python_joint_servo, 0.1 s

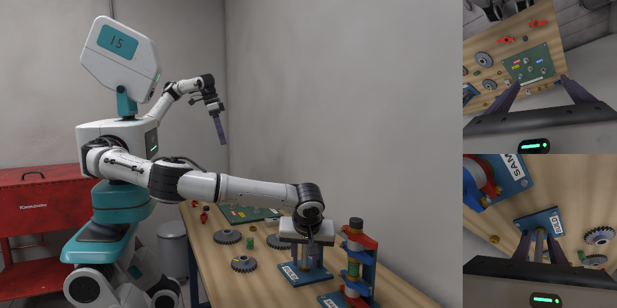R joints 88 47 -102 49 -52 71 -79, 608 -341 37, 14 48 -87, -96 29 1, 39. L joints 150 47 -118 113 -59 86 -122, 406 210 302, 24 0 -97, -1 100 0, 110. Torso joints 305. Base. Camera 374 -1059 491, 5 98 -20, 100 -6 -3
right.servo_j([1.533, 0.816, -1.777, 0.858, -0.914, 1.247, -1.379])
right.gripper.move(0.039)
left.servo_j([2.624, 0.812, -2.067, 1.971, -1.032, 1.498, -2.133])
left.gripper.move(0.110)
torso.move(0.305)
base.move(0.000, 0.000, 0.000)

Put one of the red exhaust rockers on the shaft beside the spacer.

right.servo_j([1.579, 0.856, -1.767, 0.855, -0.922, 1.315, -1.391])
left.servo_j([2.624, 0.811, -2.066, 1.971, -1.032, 1.498, -2.132])
